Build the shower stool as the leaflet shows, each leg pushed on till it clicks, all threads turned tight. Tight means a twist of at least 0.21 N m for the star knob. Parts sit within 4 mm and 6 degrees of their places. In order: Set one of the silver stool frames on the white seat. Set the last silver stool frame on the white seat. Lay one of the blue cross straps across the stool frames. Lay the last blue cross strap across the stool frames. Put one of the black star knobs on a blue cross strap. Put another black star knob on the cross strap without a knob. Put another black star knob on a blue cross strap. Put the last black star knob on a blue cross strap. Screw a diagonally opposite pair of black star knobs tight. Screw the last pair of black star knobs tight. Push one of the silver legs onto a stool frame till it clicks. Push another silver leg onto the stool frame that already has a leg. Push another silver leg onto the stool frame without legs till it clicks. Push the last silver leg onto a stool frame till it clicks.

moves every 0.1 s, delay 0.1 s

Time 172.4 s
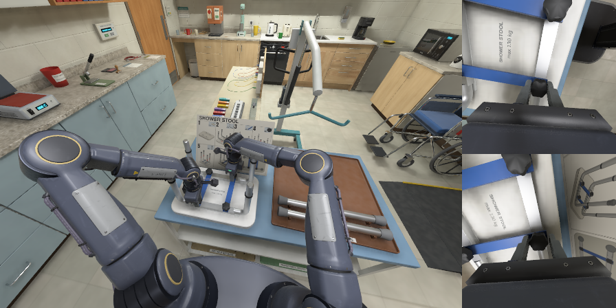C546 R502668372500600500524500597040e558590321 L461668337500600500478500402031e410560305

R500500499500444500500 L500499500501556500500
R501500499500443500500 L500499500500557500500
R501499499500443500500 L500499500500557500500
R501499498500445500500 L500499500501556500500e487516504
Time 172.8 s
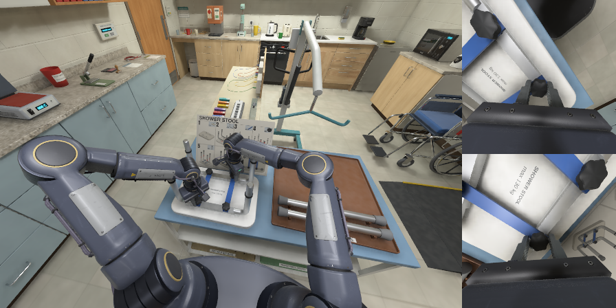C546 R502668372501600500437500578040e560594322 L461668337500600499409500459031e404565307

R500500499500444500500 L500499500501557500500
R500499499500446500460 L500499500500554500510
R500499499500465500500 L501499500500535500500
R501499499500488500500 L501499500501512500500
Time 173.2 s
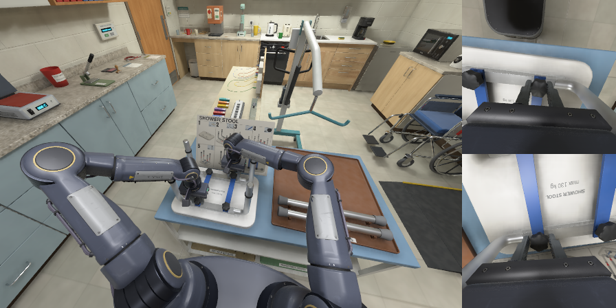C546 R502668372500600500402500522040e562596323 L461668337500600499403500525031e401570308

R501499499500518500500 L501499500501482500500
R501499499500543500500 L501499499500457500500
R501499499500554500500 L501499499500446500500
R501499499500556500500 L501499499500444500500
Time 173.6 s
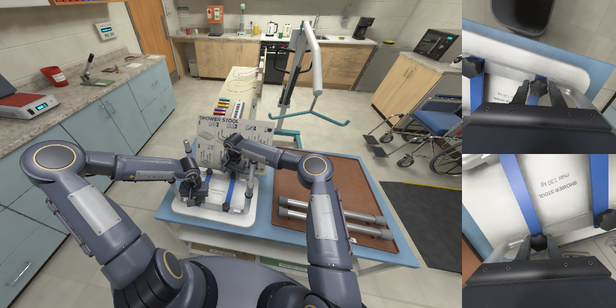C546 R502668372500600500415500553030e561596322 L461668338500600500400500490041e402568307

R501499499500557500500e495490497 L501499499500443500500
R501499499500557500500 L501499499500444500500
R501499499500557500500 L500499499501443500500
R501499499500557500500 L501499499501443500500e509491498
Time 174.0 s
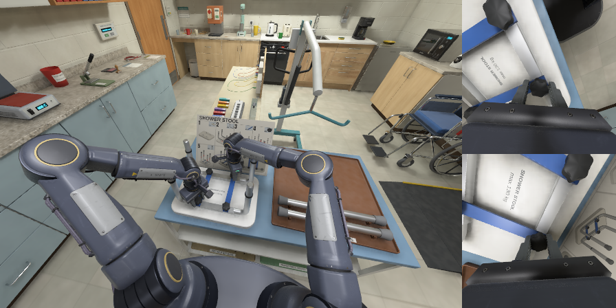C546 R502668372500600499483501599030e559592322 L461668338500600500440500420041e407563306

R501499499500556500500 L501499498500444500500
R501499499500557500500 L501500499500443500500
R501499499500557500500 L500499499500443500500
R501499499500557500500 L501499499501443500500
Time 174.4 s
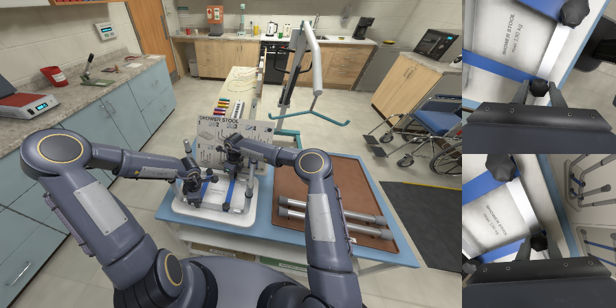C546 R502668372500600499560501580030e557588321 L461668338500600500518500402041e411559305

R501499499500557500500 L501499499501443500500
R501499499500556500500 L501499499500445500500
R501498499500556500500 L500499499500444500500
R501498499500557500500 L500499499500443500500
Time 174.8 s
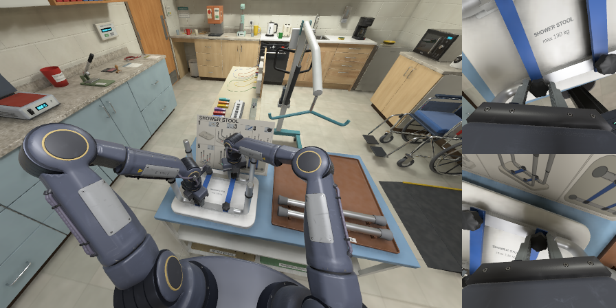C546 R502668372499600500600501509030e555585319 L461668338500600500585500447041e416555304

R501498499500556500500 L501499499500445500500
R501498499500557500500e489489495 L501499499500443500500
R501498499500556500500 L501499499500444500500
R501498499500554500510 L501499499501446500460
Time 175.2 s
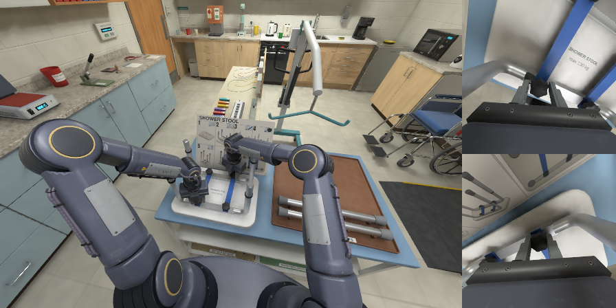C546 R502668372499600500575500434030e552581318 L461668338500600500597500526041e421552303

R501498499500536500500 L501499499501464501500
R501498499500512500500 L501499498500488500500
R501498499500482500500 L500499499500519500500
R501498499500457500500 L500499499500543500500
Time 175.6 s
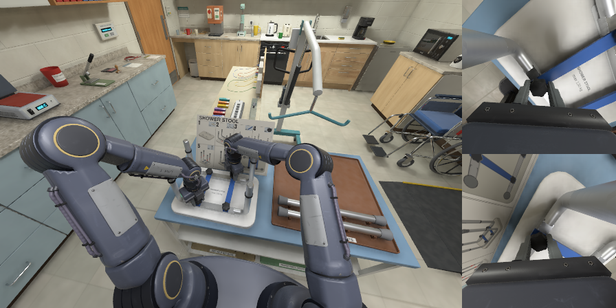C546 R502668372500600500544500410035e549579317 L461668337500600500580500560031e424550302

R501500498500445500500 L500499499500554500500
R501500498500443500500 L500499499500557500500
R500500499500444500500 L501499500500556500500e486510504
R500499499500443500500 L501499500500557500500
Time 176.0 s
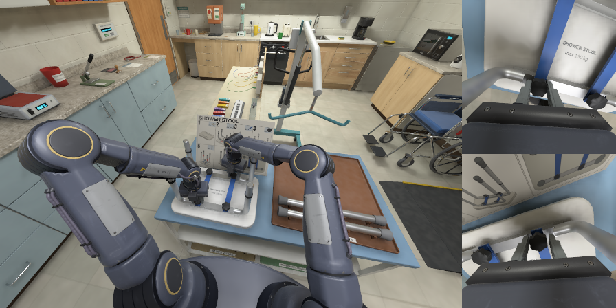C546 R502668372500600500594500467040e553582318 L461668337500600500599500487031e420552303

R501499499500443500500 L501499500500557500500
R501500499500443500500 L501499499500558500500
R501500499500443500500 L501499499500558500500
R501499499500443500500 L501499499500557500500
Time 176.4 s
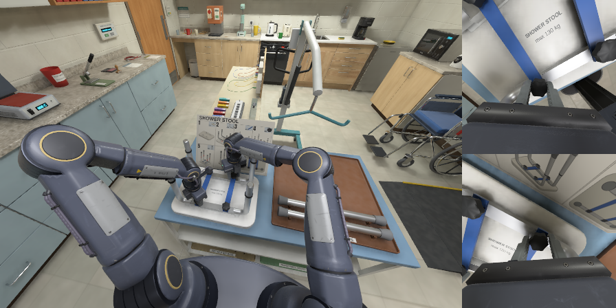C546 R502668372500600499588500548040e556586320 L461668338500600500557500418031e414556304

R501499498500444500500 L501499499500556500500
R501500498500444500500 L501499499500556500500
R500499499500443500500e503507502 L501499499500557500500
R500499499500445500500 L501499499500555500500
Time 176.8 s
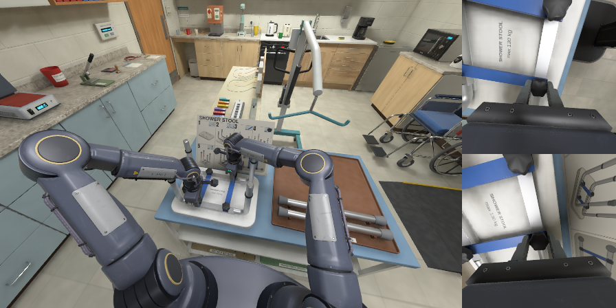C546 R502668372501600500524500597040e559590321 L461668338500600500478500403031e410560305

R501499499500445500500 L501499499500556500500
R501500499500444500500 L501499499500556500500e487514504
R501499499500444500500 L501499499500556500500
R501499499500444500500 L501499499500556500500
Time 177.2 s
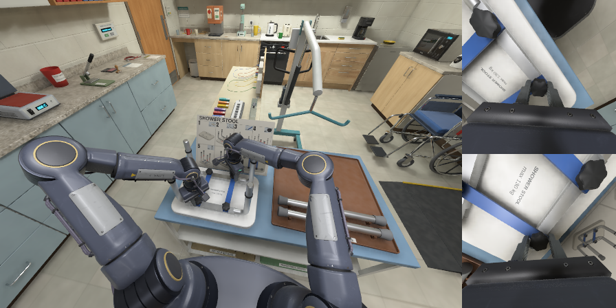C546 R502668372501600500445500584040e560593322 L461668338500600500413500450031e405565306

R501499499500444500500 L501499499500556500500
R500500499500446500460 L501499499500554500510
R500500498500465500500 L501499499500535500509
R501499499500484500500 L501499499500516500500
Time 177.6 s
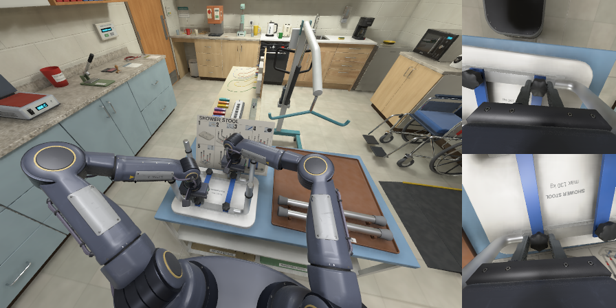C546 R502668372500600501402500522040e562596322 L461668338500600500403500525031e401570308

R501499499500495500500 L501499499500505500500
hold
hold
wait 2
R501499499500523500500 L500499499500477500500
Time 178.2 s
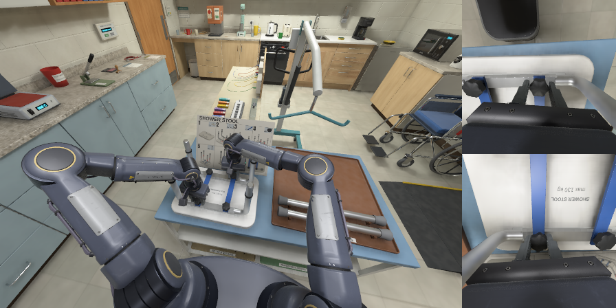C546 R502668372500600500401500514030e562596323 L461668338500600500405500532040e400571308

R501499499500546500500 L500499499500454500500e506492498
R501499499500556500500 L501499499500444500500
R501499499500557500500 L501499499500443500500
R501499499500557500500 L501498499501443500500
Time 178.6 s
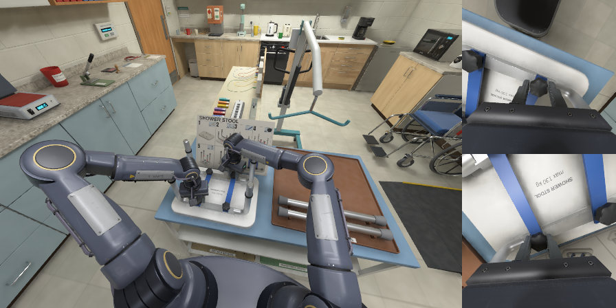C546 R502668372500600500421500561030e561595322 L461668338500600499402500480040e403568307

R502499499500557500500 L500499499501443500500
R502499499500557500500 L501499499500444500500
R502499499500556500500 L501499499500444500500
R501499499500556500500e494491497 L501499499500444500500
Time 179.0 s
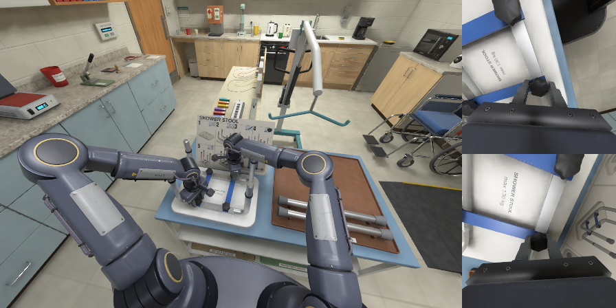C546 R502668372500600500493500600030e560592321 L461668338500600500449500414040e408562306

R501499499500558500500 L501499498500443500500
R501498499500557500500 L501499499500444500500
R501498499500557500500 L500499499500443500500e508493499
R501498499500556500500 L500499499501443500500
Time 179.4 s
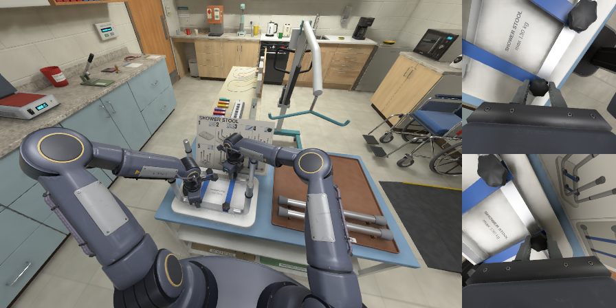C546 R502668372500600500569500573030e557588320 L461668338500600500528500404040e413557305

R501498498500556500500 L501499498501443500500
R501498498500556500500 L501499499500444500500
R501498498500556500500 L501499499500445500500
R501498499501557500500 L501499499500443500500
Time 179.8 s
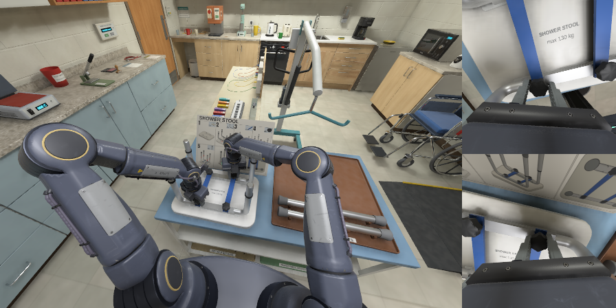C546 R502668372500600499599500489030e554584319 L461668338500600500594500466040e418553303

R501498499501556500500e490489495 L501499498500444500500
R501498499501557500500 L500499499500444500500
R501498499500554500510 L500499499500447500460
R501498499501535500500 L501499499500464500500
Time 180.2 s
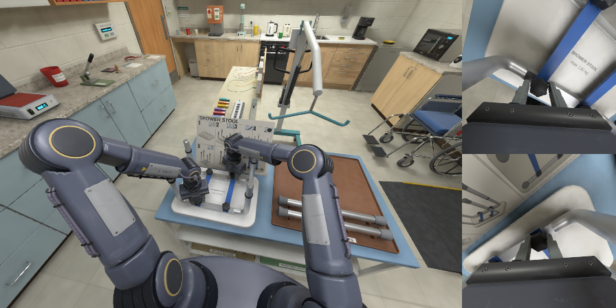C546 R502668372500600500567500426030e551581317 L461668337500600500593500536040e422551303

R501498499501513500500 L501499499500487500500
R501498499500482500500 L501500499500519501500
R501498499500457500500 L501500499500543501500
R501499499500446500500 L501499499500554500500
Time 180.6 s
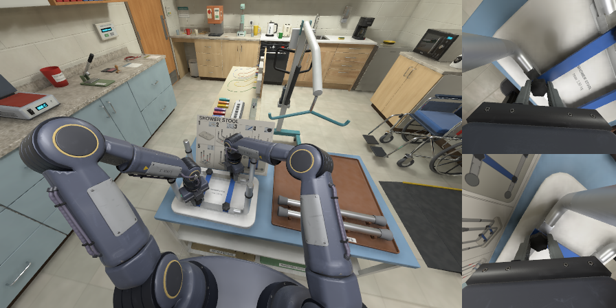C546 R502668372499600500551500414040e550580317 L461668338500600500584500554031e423550303

R500500499501443500500 L501499499500557500500
R501500499501443500500 L500499499500558500500
R501499498500443500500 L500499499500557500500
R501499499500444500500 L500499499500556500500
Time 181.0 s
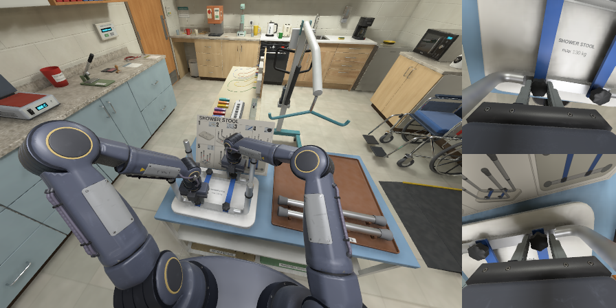C546 R502668372500600500599500488040e555584319 L461668338500600500594500466031e417554304

R500500499500444500500 L500499499500556500500e486511503
R500500499500443500500 L500499499500557500500
R501499499500443500500e504507502 L500499499500557500500
R501499499500443500500 L500499499500557500500
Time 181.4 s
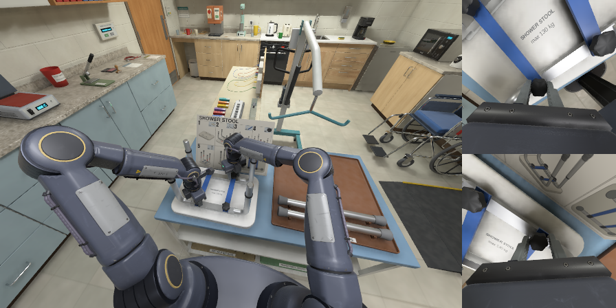C546 R502668372500600500583500556040e557587320 L461668338500600500549500413031e413557304

R501499498500443500500 L500499499500557500500
R500500499500443500500 L500499499500557500500
R500499499500444500500 L501499499500556500500
R501499499500443500500 L501499499500557500500
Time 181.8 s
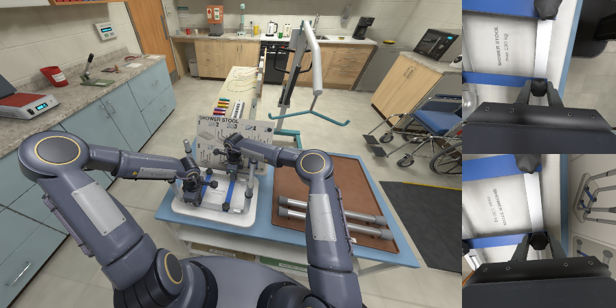C546 R502668372500600500515500599040e559590321 L461668338500600500469500405031e408561305

R501500498500444500500 L501499499500556500500
R500500499500443500500 L500499499500557500500
R501499499500443500500 L500499499500557500500e487516504
R501499499500445500500 L501499499500556500500
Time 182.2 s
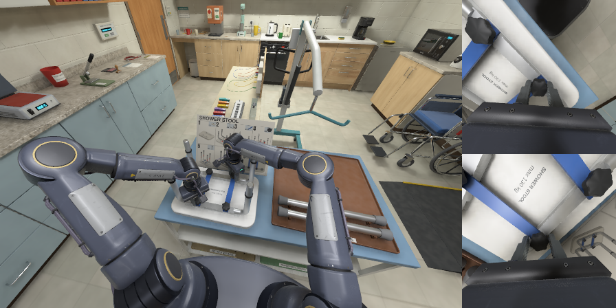C546 R502668372500600500436500577040e561594322 L461668337500600500409500459031e404565306

R500499499500447500460 L501499499500553500510
R500499499500465500500 L501499499500535500500
R502499499500487500500 L501499499500513500500
R501499499500518500500 L501499499500482500500
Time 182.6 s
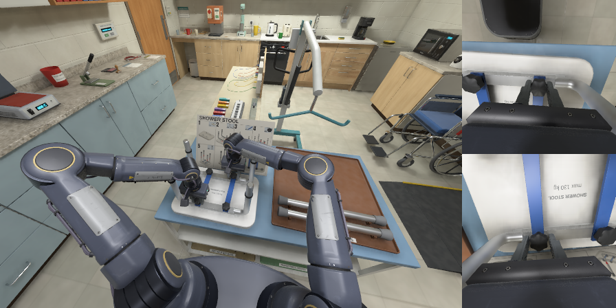C546 R502668372500600500402500518040e562596322 L461668337500600500404500528031e400571308

R501499499500543500500 L501499499500457500500
R501499499500555500500 L500499499500445500500
R501499499500557500500 L501499499500443500500
R501499499500557500500 L501499499500443500500e509490499
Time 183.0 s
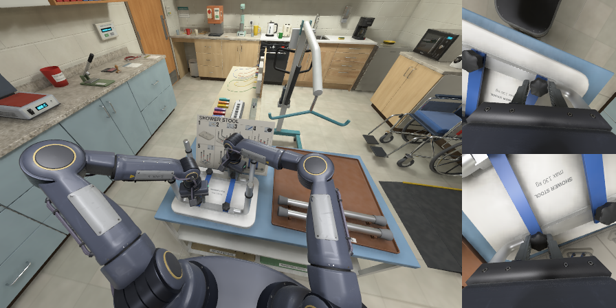C546 R502668372500600500428500570031e561594322 L461668338500600500405500470041e404566307

R501499499500557500500 L501499499500444500500
R501499499500556500500 L500499499500444500500
R501499499500556500500 L501499499501444500500
R501499499500557500500 L501499499501443500500
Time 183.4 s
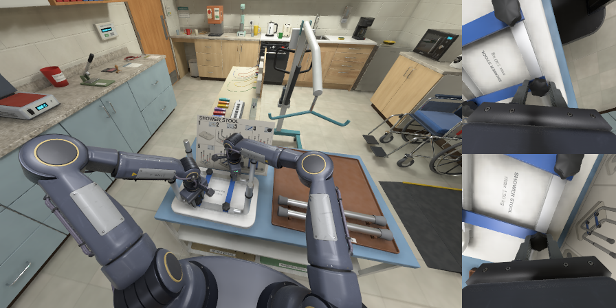C546 R502668372500600500503500600031e559591321 L461668338500600500458500409041e409561306

R501499499500556500500 L501499499500444500500
R501499499500556500500 L500499499500444500500
R501499499500557500500e493489496 L500499499500443500500
R501499499500558500500 L501499498500443500500
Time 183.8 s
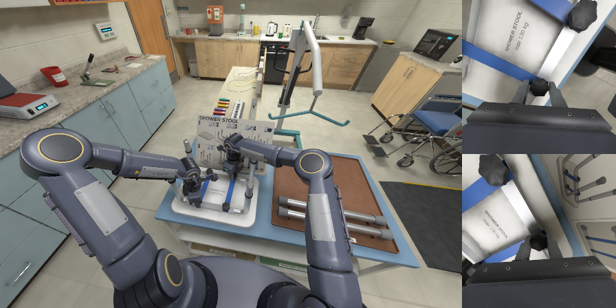C546 R502668372500600500568500574031e558589321 L461668338500600500528500404041e412558305

R501499499500557500500 L501499499500443500500
R501498499500557500500 L501499499500443500500
R501498499500556500500 L501499499500444500500
R501498499500556500500 L501499499500444500500
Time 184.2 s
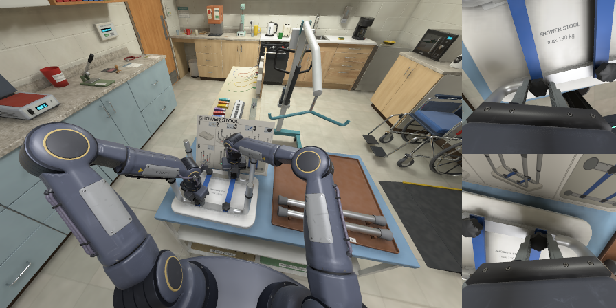C546 R502668372500600500600500499031e554584319 L461668338500600500590500456041e417554304

R501498499500557500500 L500499499500443500500e509496499
R501498499500557500500 L500499499500443500500
R501498499500553500510 L501499499500448501460
R501498499500535500500 L501499499500466501500
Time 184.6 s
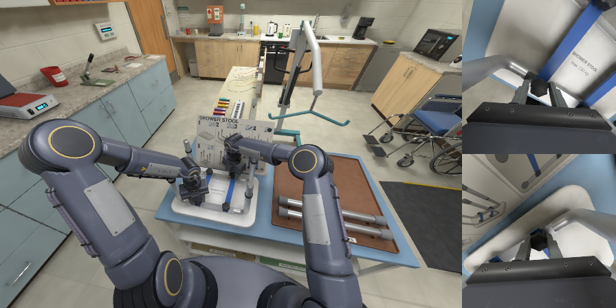C546 R502668372500600500566500425031e551581318 L461668338501600500593500537041e421551303

R501498499500516500500 L501499499501484500500
hold
hold
L501499499500500500500
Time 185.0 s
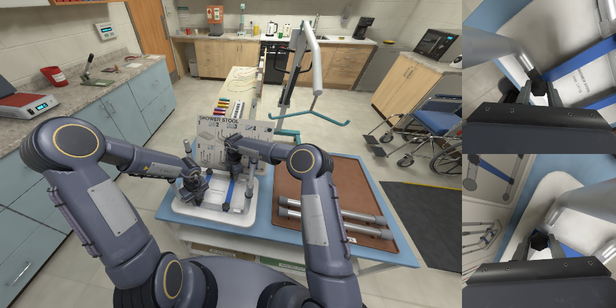C546 R502668372500600500539500408041e550579317 L461668338500600500576500565031e423550303

hold
hold
hold
R501500499500477500500 L501499499500523500500
R501499499500454500500 L501499499500546500500
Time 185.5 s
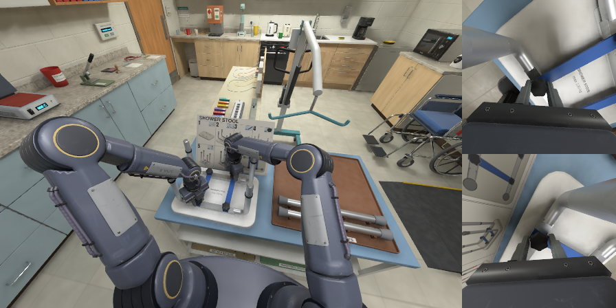C546 R502668372500600500542500409041e550579317 L461668338500600500578500562031e423550303

R500499499500445500500e506507503 L501499499500556500500
R500499499500443500500 L501499499500557500500
R501499498500444500500 L501499499500556500500
R501499499500445501500 L501499499500556500500
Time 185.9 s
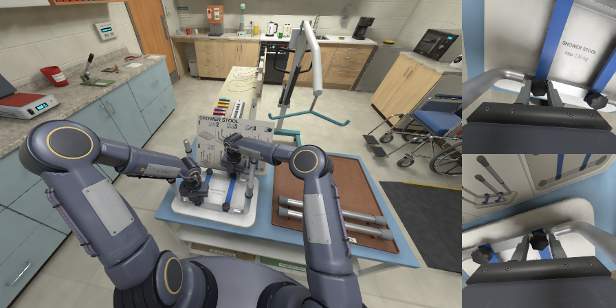C546 R502668372500600499595500468041e553582318 L461668338500600500599500487031e419553303

R501500499500444501500 L500499499500557500500
R501500499500444500500 L500499499500556500500
R501499498501444500500 L500499499500556500500
R500499498501443500500 L500499499500556500500e486512504
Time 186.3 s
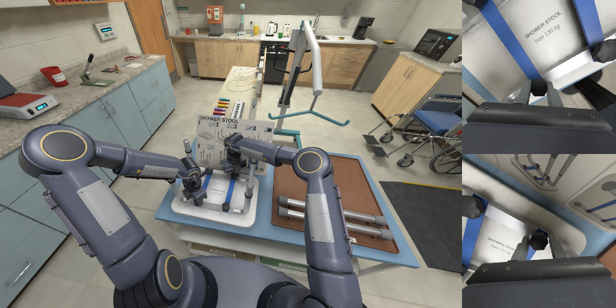C546 R502668372500600499588500547041e556586320 L461668338500600500557500418031e415556304

R500500499500443500500 L500499499500556500500
R501500499500444500500 L500499499500556500500
R501499499500444500500 L500499499500556500500
R500499499500444500500 L501499499500556500500
